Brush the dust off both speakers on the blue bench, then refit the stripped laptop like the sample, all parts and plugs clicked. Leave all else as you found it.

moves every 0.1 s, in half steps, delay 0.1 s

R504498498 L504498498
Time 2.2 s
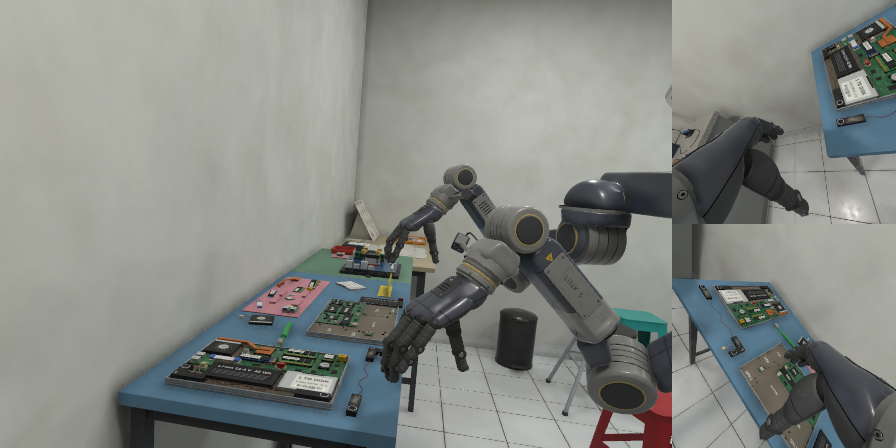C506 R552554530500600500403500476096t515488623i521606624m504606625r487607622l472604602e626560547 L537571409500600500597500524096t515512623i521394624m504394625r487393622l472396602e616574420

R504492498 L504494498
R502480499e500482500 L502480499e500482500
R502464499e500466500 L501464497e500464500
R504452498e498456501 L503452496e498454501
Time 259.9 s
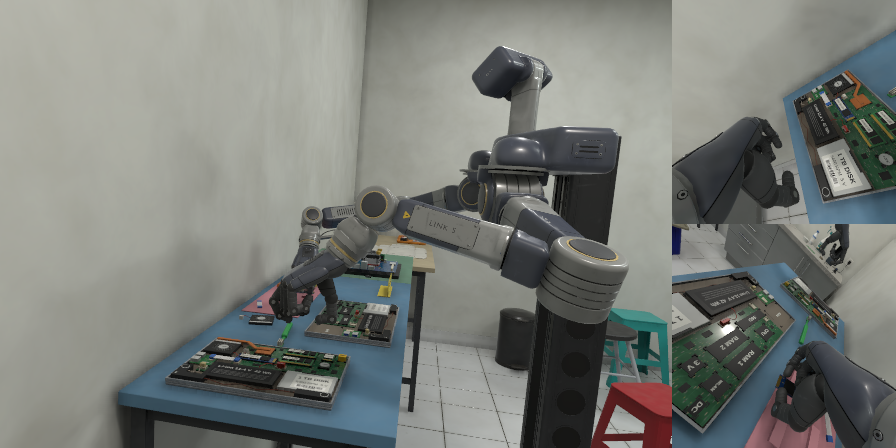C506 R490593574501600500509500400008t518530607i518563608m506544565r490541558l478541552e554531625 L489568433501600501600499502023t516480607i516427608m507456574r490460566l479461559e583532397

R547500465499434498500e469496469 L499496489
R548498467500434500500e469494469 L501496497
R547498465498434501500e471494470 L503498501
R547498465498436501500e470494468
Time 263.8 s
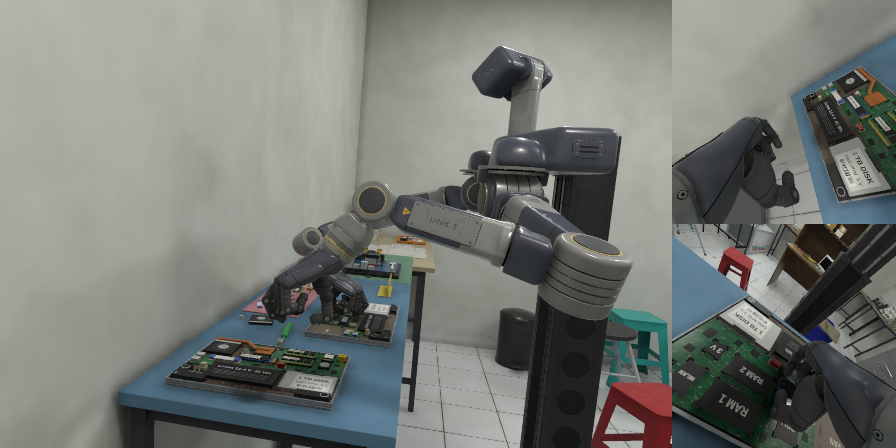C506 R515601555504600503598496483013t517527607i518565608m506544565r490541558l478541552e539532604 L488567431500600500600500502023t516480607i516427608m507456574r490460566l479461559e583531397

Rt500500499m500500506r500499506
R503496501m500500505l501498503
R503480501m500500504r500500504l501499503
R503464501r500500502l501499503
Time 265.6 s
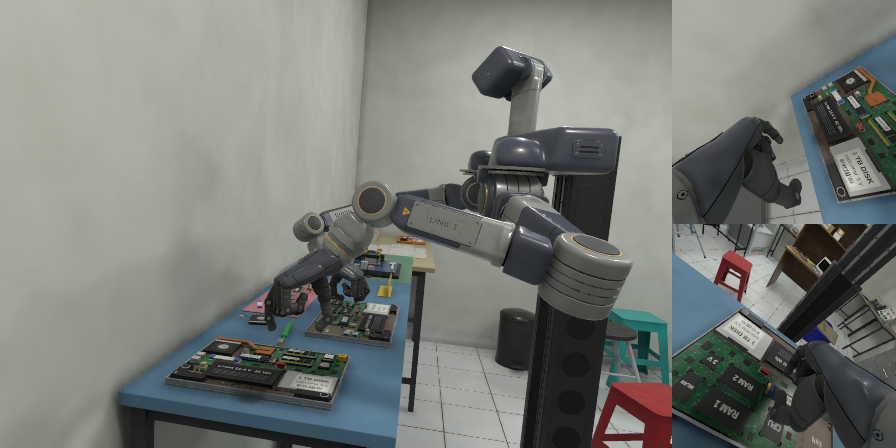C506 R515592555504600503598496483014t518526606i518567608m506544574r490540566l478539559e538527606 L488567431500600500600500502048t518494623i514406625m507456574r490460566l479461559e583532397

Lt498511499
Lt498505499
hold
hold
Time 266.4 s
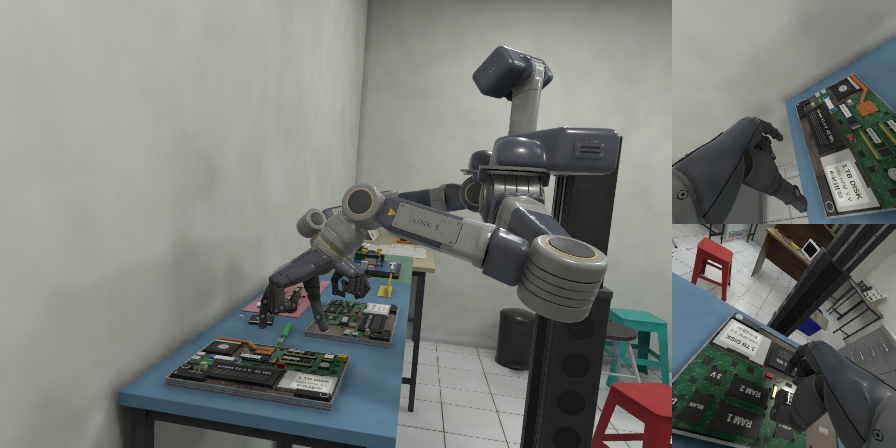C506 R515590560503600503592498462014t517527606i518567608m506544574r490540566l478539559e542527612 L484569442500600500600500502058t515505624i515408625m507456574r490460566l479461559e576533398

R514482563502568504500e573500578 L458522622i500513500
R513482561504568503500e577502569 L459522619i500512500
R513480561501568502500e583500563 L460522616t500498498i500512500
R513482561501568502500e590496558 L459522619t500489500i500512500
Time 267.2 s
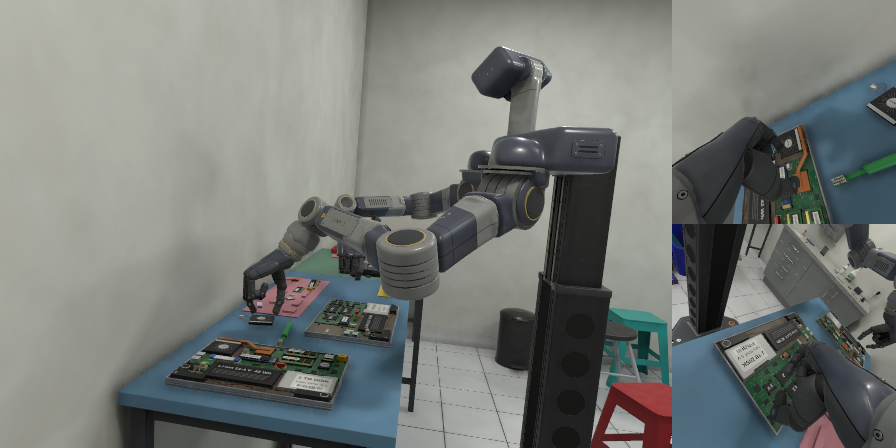C506 R519582588503600502513501401014t517527606i518567608m506544574r490540566l478539559e579527642 L463580495501600500600499503022t515482624i515435625m507456574r490460566l479461559e530536424

R513482561501568502500e590490518 L458522617t500489500e441496613
R513480561501566502500e587490512 L458522617t500498499i500504499e453494616
R512480559501566502500e581488506 L458522617t500495499i501508498m500500498r500499498l500500498e463492622
R512482559503568501500e579486501 L458522617t500501500i500501500m500500501r500500501l500500501e476492629
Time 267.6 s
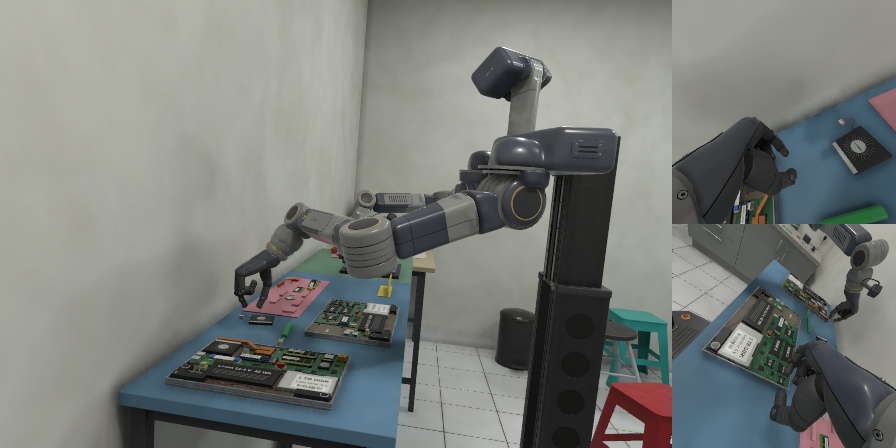C506 R521578602502600501462502408014t517527606i518567608m506544574r490540566l478539559e599524646 L453585521501600499600499504010t515473624i515438625m507456574r490460566l479461559e517535448

R512482559503568501500e572482497 L461524609t500495500i500502500m499500500r499500500l501500500e487492630
R511480557501568502500e564476494 L465524594t500494499i500503499m500500497r500500497l501500498
R511480557501568502500e559474493 L477518561t500499500i500498500m500500501r500500501l500500501
R511480557501568502500e552466492 L490512525t500500501i499495501r500500501
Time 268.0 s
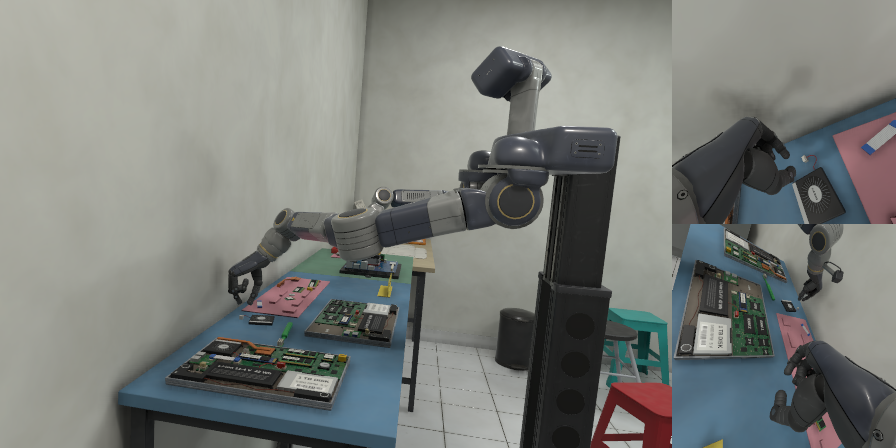C506 R524574618502600501417502445014t517527606i518567608m506544574r490540566l478539559e619519646 L444592545501600499600499504003t515468623i516443624m506456572r490460564l479461558e514533479

R513480556501568502500e545458491 L497506504m500500502l500500502
R513480556501568502500e536458491 L498500496
R512482559501568502500e522458491
R510482560500566500500e515458495
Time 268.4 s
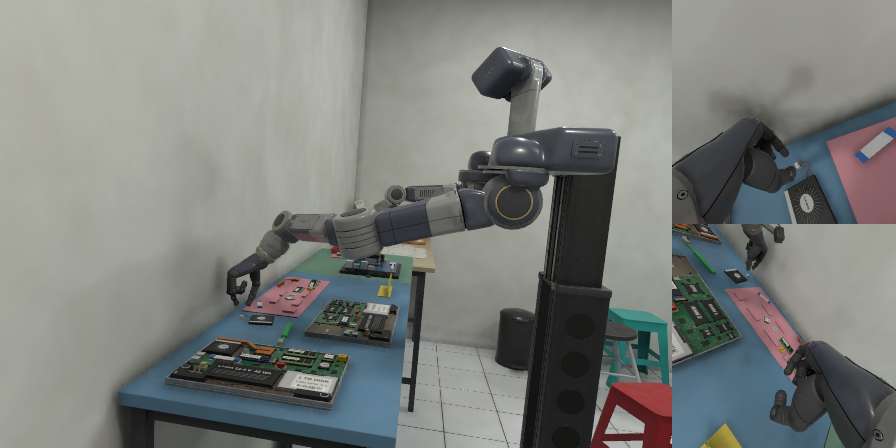C506 R525570629501600501401501487014t517527606i518567608m506544574r490540566l478539559e627512644 L443592546500600500600500504007t515469625i515437625m506456574r490460566l479461560e514533481

R510482555498564501500e504464496
R510484551501560502500e501470497
R507488532501540502500e497484499
R505492513500520500500e494492501
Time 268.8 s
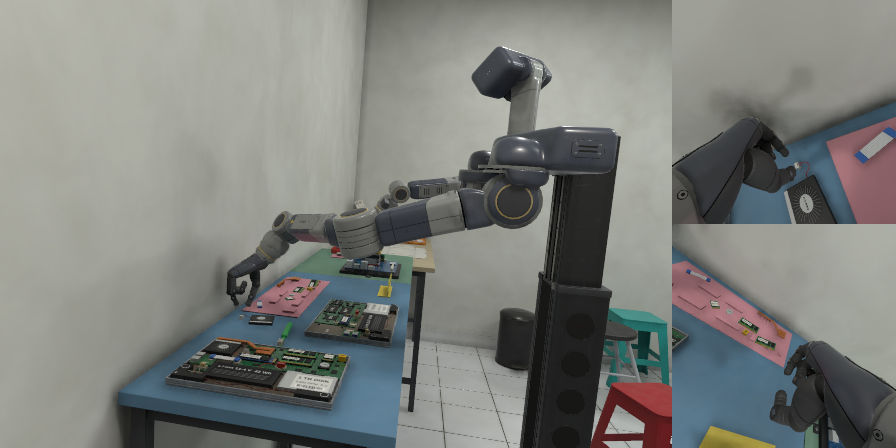C506 R527567642500600500405500532014t517527606i518567608m506544574r490540566l478539559e629504643 L443593546500600500600500504007t515469625i515437625m506456574r490460566l479461560e514533481

R502496504500508500500e492498502
hold
hold
hold
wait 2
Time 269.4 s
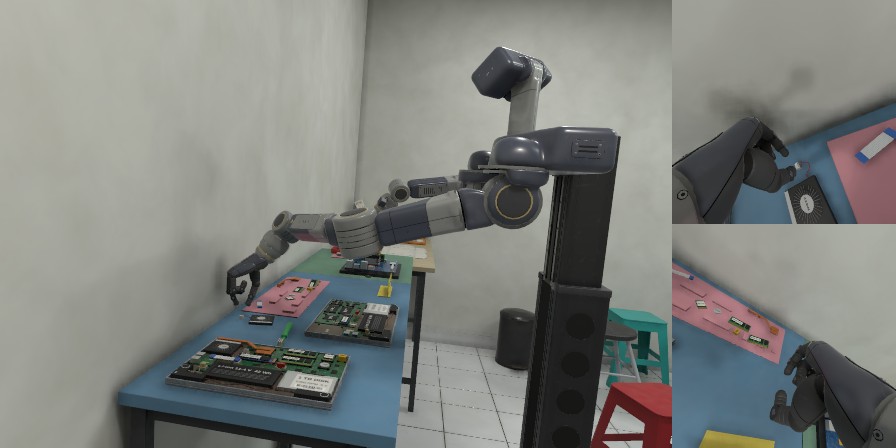C506 R527567643500600500407500537014t517527606i518567608m506544574r490540566l478539559e629503643 L443592546500600500600500504007t515469625i515437625m506456574r490460566l479461560e514533480

R504498494 L502500495
R503498492
hold
hold
hold
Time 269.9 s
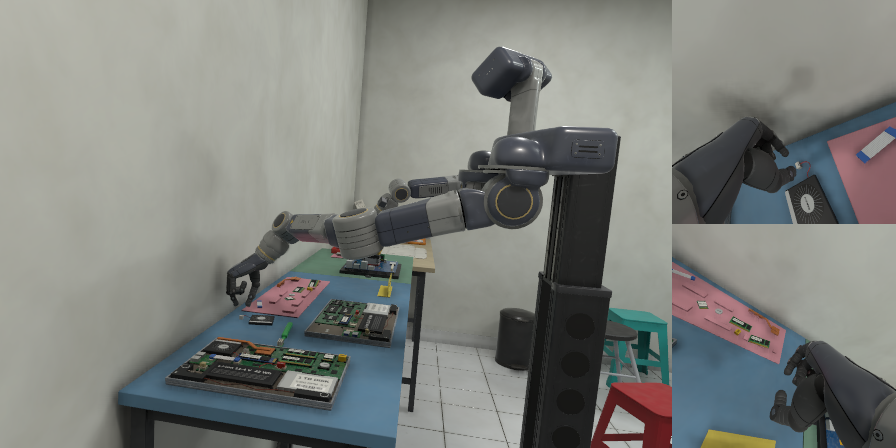C506 R527567642500600500407500537014t517527606i518567608m506544574r490540566l478539559e629503643 L443593546500600500600500504007t515469625i515437625m506456574r490460566l479461560e514533480

L503516496
L502532495
L501536497500502500500
L501528497
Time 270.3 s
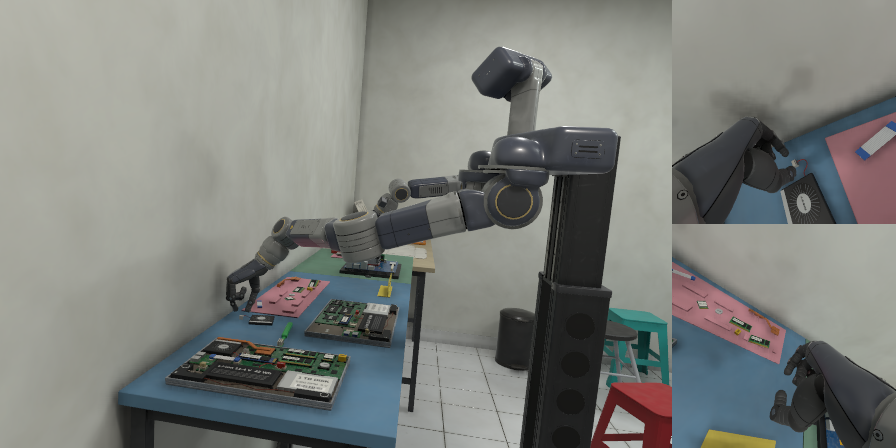C506 R527567642500600500407500537014t517527606i518567608m506544574r490540566l478539559e629503643 L443597545500600500600500504007t515469625i515437625m506456574r490460566l479461560e514535481

L504518498
L503508496
hold
L501500497
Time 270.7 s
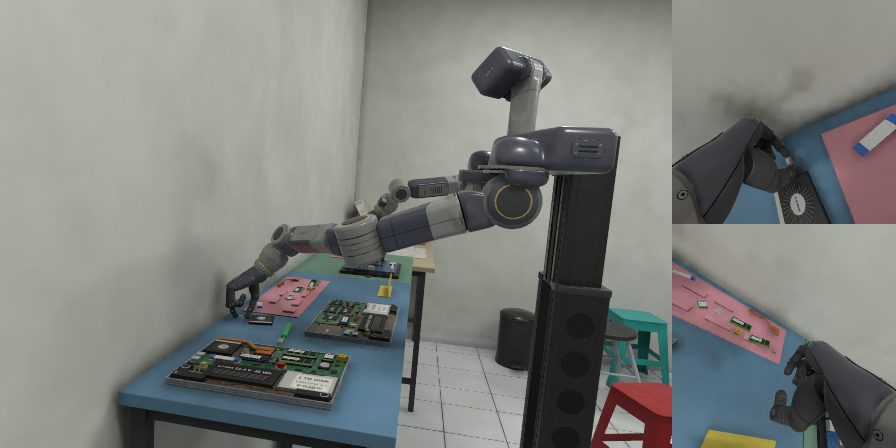C506 R527567642500600500407500537014t517527606i518567608m506544574r490540566l478539559e629503643 L443601545500600500600500503007t515469625i515437625m506456574r490460566l479461560e515537481

hold
hold
Lt500494500i501504500
Lt500493500i501505500
Lt500493500i501505500
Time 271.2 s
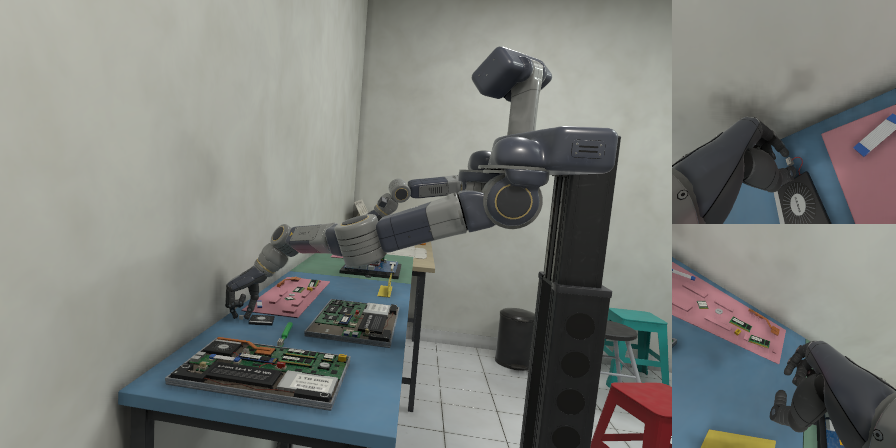C506 R527567642500600500407500537014t517527606i518567608m506544574r490540566l478539559e629503643 L443601545500600500600500503005t515467625i516439626m506456574r490460566l479461560e515537482

Lt500493499i500505500
Lt500496499i500502500
Lt501493498i501506498m500500498r500500498l500500498
L503498496m500500497r500500497
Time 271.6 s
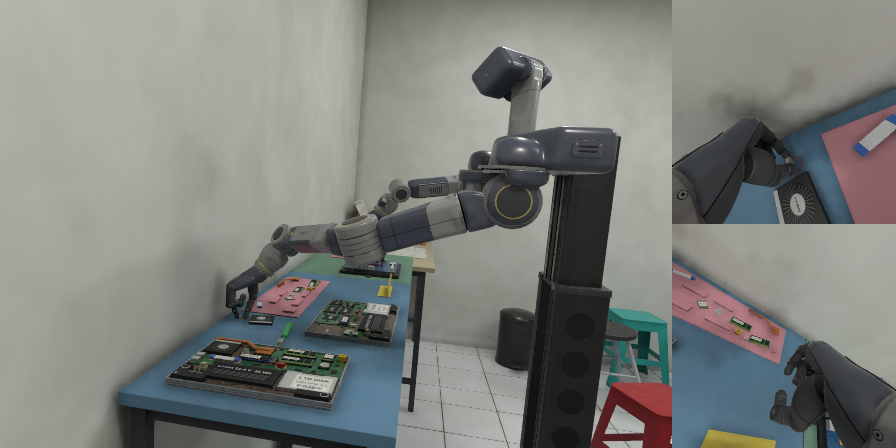C506 R527567642500600500407500537014t517527606i518567608m506544574r490540566l478539559e629503643 L443601545500600500600500503000t515463625i516442626m506456574r490460565l479461559e515537482

L503488496500498500500t501492498i501508498m500500497l501500497
L504478496500494500500m500500497r500500497
L515480490500478500500m500500497r500500497l501500498
L528488484502460499500m500500497l500500498
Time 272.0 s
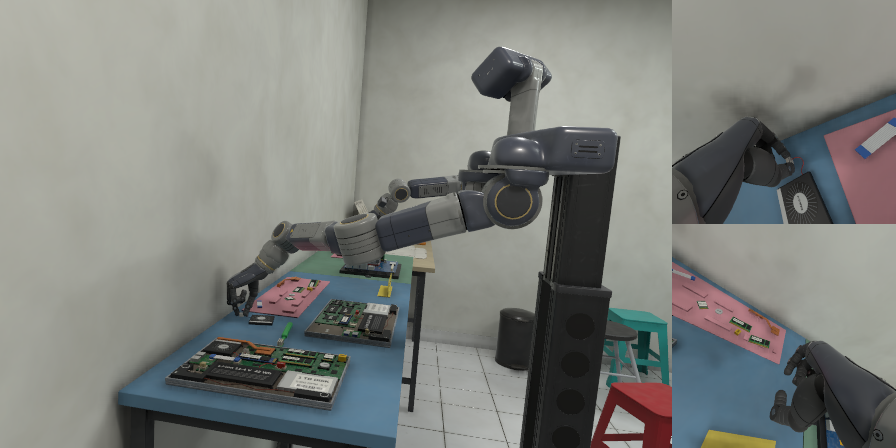C506 R527567642500600500407500537014t517527606i518567608m506544574r490540566l478539559e629503643 L444598544500600500599500511000t515463625i516442626m507456570r490460562l479460556e515536481

L536494482503448501500
L537498479500444500500m500500498r500499498l500499498e505496529
L528498484500456500500e503492528
L517498489500472500500
